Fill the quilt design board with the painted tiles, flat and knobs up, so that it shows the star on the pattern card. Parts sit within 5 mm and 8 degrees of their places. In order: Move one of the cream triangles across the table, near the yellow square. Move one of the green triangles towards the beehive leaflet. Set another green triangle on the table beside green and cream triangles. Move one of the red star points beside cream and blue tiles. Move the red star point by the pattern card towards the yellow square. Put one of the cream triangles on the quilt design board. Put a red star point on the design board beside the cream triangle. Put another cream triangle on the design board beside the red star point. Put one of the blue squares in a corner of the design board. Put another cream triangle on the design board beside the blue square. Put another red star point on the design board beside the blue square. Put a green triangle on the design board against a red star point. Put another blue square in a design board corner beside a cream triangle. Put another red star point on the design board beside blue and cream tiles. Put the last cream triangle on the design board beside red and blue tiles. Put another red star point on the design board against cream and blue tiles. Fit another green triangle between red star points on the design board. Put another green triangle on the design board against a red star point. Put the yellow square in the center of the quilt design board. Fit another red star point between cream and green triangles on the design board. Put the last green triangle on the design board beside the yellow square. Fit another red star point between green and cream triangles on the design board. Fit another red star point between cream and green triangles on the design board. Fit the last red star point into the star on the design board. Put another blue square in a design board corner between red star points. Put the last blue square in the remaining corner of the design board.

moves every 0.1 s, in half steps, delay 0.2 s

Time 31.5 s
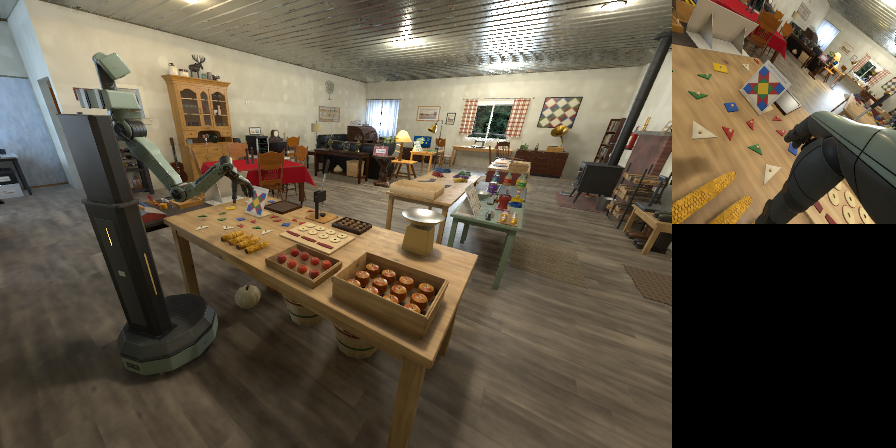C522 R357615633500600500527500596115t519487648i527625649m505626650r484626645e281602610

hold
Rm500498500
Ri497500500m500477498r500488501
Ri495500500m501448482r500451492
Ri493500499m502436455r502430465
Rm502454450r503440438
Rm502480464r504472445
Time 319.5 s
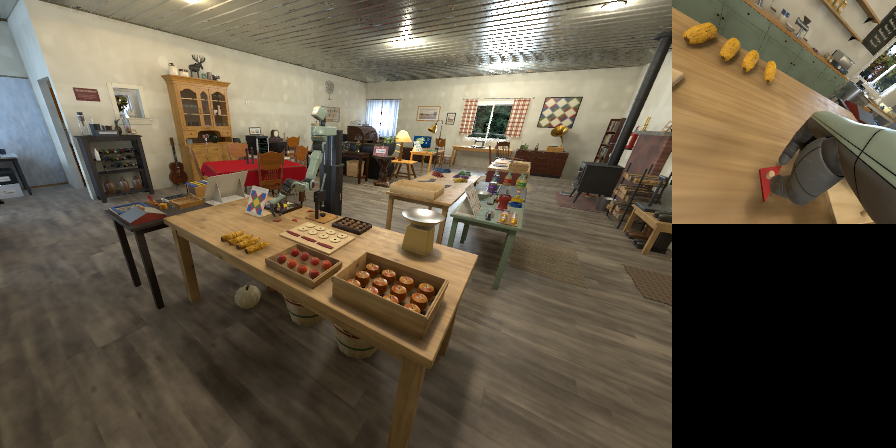C522 R392672714499600499413499450010t520536648i521576650m508553589r486548580e443634813

R497528499
R500514500
R501504502
hold
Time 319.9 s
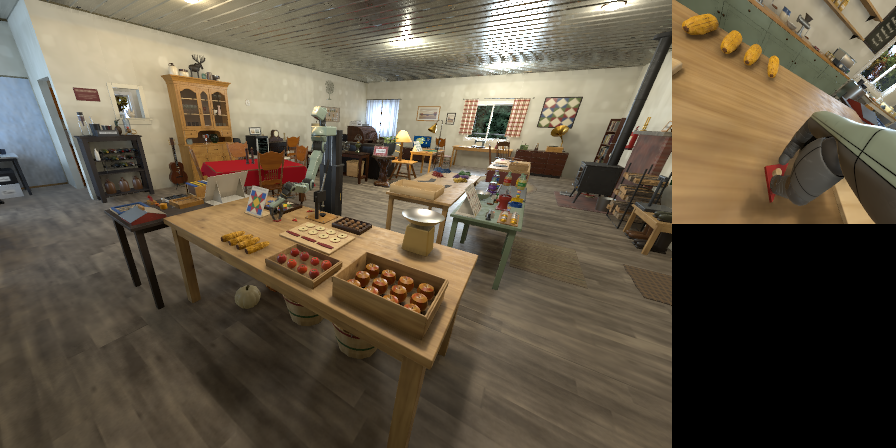C522 R392679714499600500413499450010t520536648i521576650m508553589r486548580e443635814

hold
Rt499501500i500497500
Rt499504500i500494500
hold
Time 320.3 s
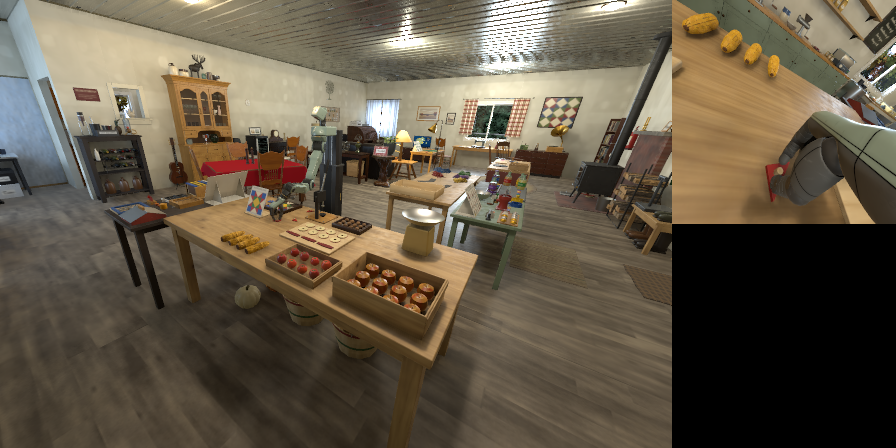C522 R392679714499600499413499450009t520536648i521576650m508553589r486548580e443635814

Rt500504500i501494500
Rt500504500i501494500
Rt500504500i501494500
Rt500499500i501494500
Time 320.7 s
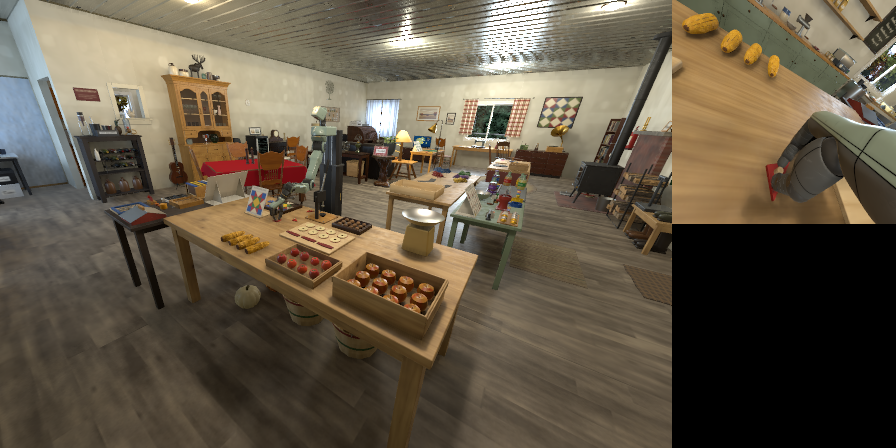C522 R392679714499600499413499450002t519540649i522569651m508553589r486548580e443635814

Rt501504499i501494498r500500499
R500498500t501506498i501494497m500500496r500500497
R500474500t501509498i501494498r500500496
R501448506m500500496
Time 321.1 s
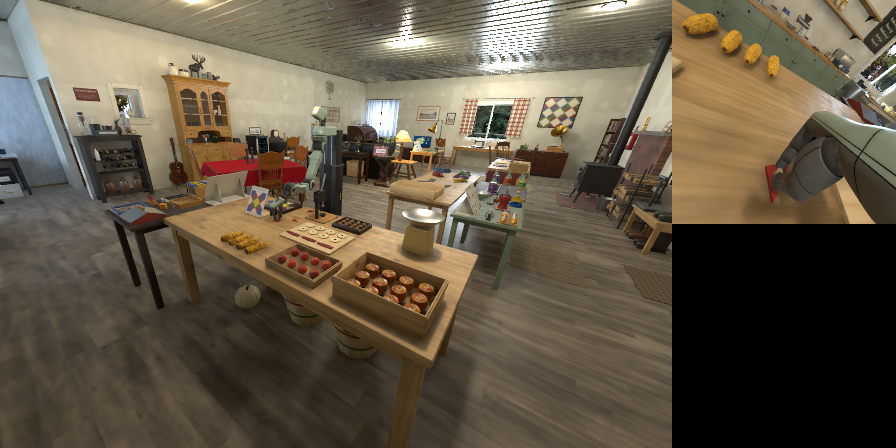C522 R392679714499600500413499450001t519540649i522567651m508553588r486548578e443635814

R506436533500504500500i501493498m500500496r500500497
R511444565500508500500t501506499i501492498m500500496r500500497
R515462589500510500500
R516482602502510499500m500500498r500501498
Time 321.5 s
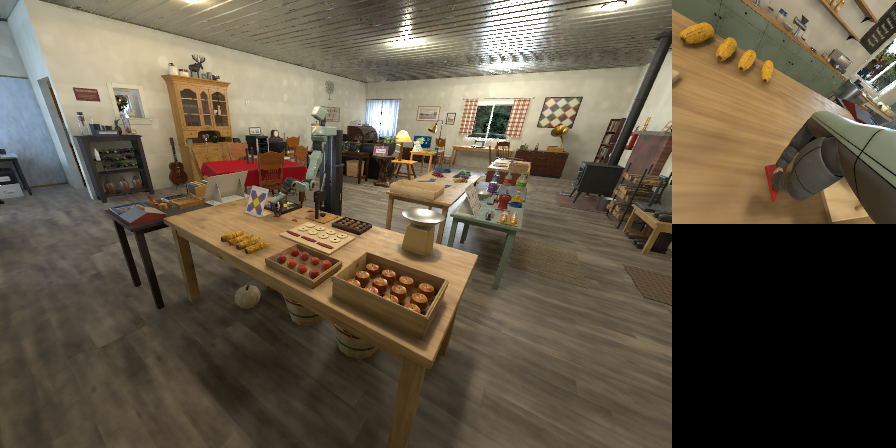C522 R393667721499600499412499453000t519541649i522567651m508553582r486548574e444638817

R516496606502510499500
R516500606502512499500
R517502608504512498500t501507498r500501499
R517502608504512498500
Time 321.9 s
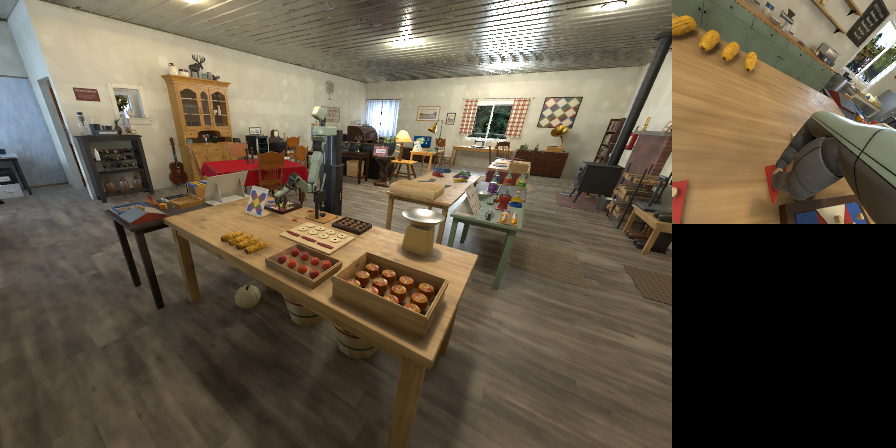C522 R397664743499600498408498460000t519540649i522567651m508553580r486549572e448648833

R516504606503512501500
R516504606503512501500
R517502608504510498500
R517502608504510498500
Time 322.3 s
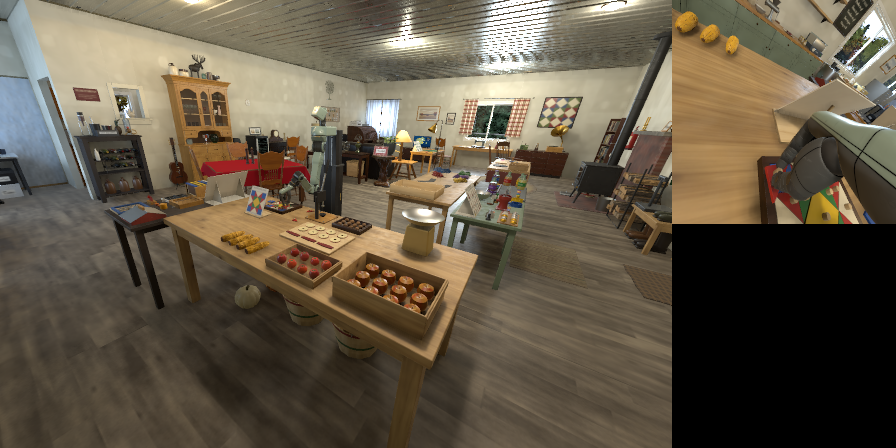C522 R401665767498600498405498468000t519541649i522567651m508553580r486550571e454655849

R516502606502512499500
R516502606502512499500
R517502599502512499500
R516504585502510499500
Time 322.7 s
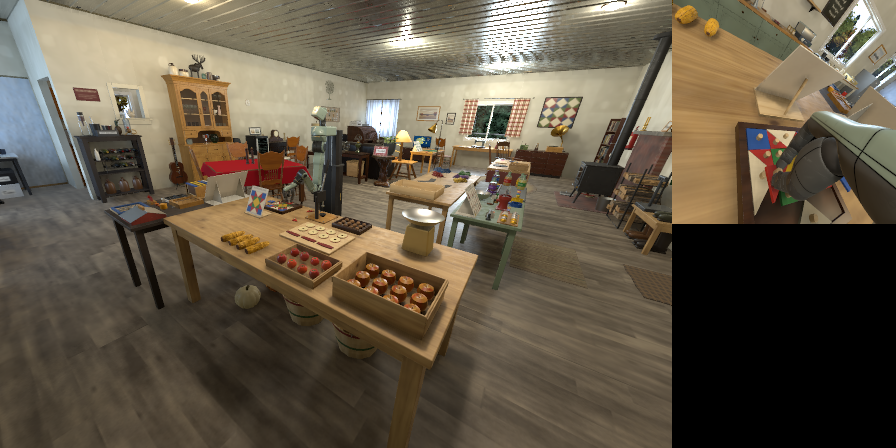C522 R405665790499600498403498476000t519541649i522567651m508553580r486550571e459659867

R508516553
R502526525
R500520509502502499500
R500508500502502499500
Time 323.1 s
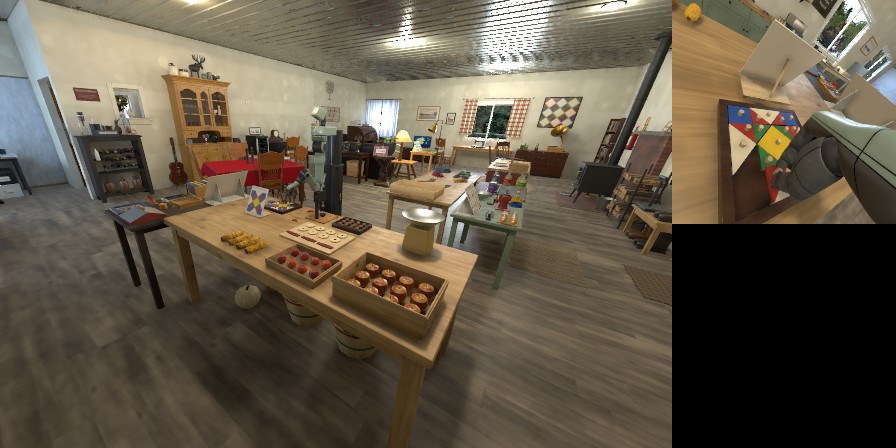C522 R407668803499600499402499480000t519541649i522567651m508553580r486550571e464660879

hold
hold
R497508497500504500500
R494518496500508500500
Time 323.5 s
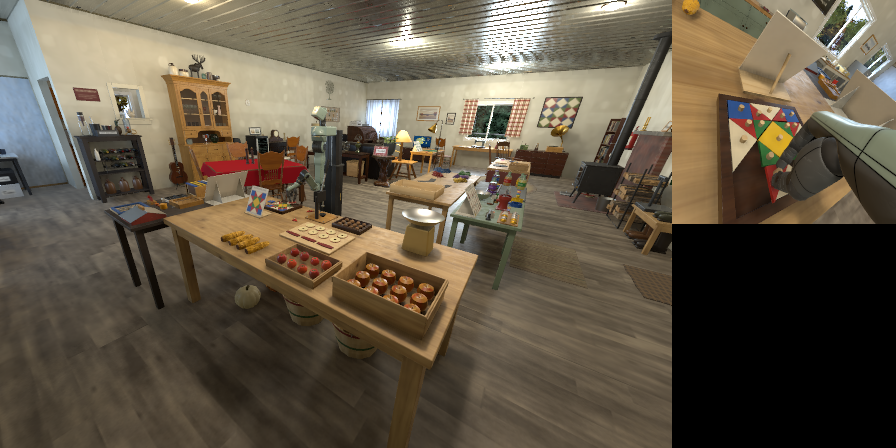C522 R407669803499600499402499481000t519541649i522567651m508553580r486550571e464660879

R496520495500506500500
R499514498
R500510500
R499510503
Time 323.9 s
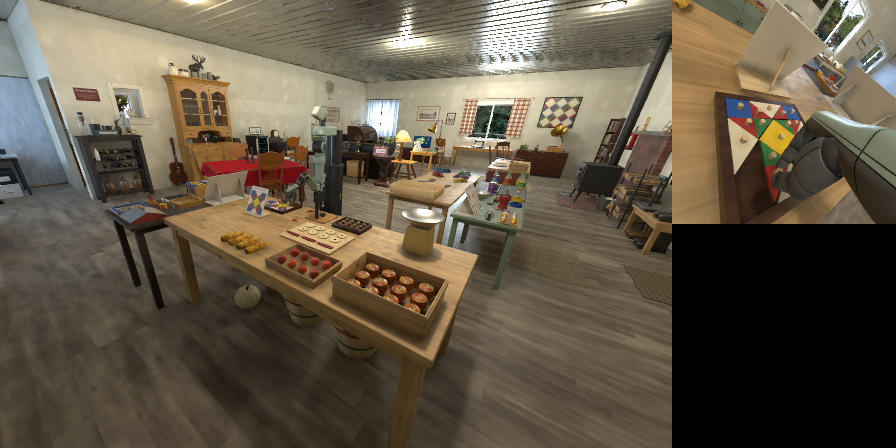C522 R406672802499600499401499485000t519541649i522567651m508553580r486550571e464660879

R493506505500492500500
R490502507500484500500
R492502506
R497502503
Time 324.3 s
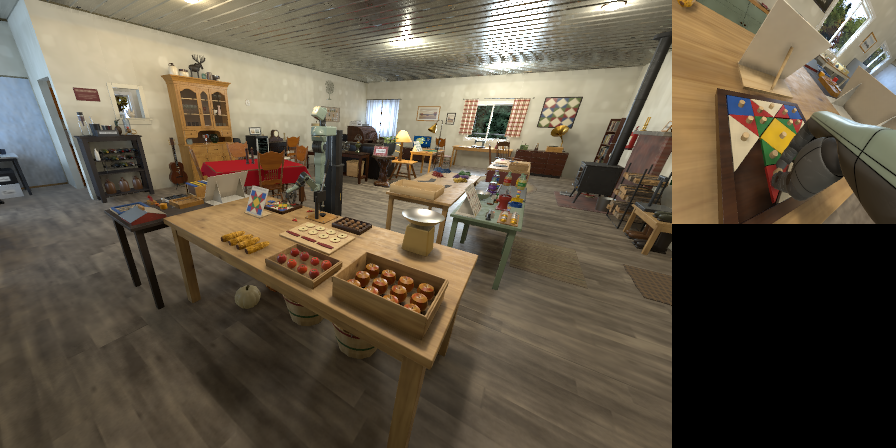C522 R405674803500600500402499479000t519541649i522567651m508553580r486550571e465660881

R500502500
hold
hold
Rt501505499i500495499
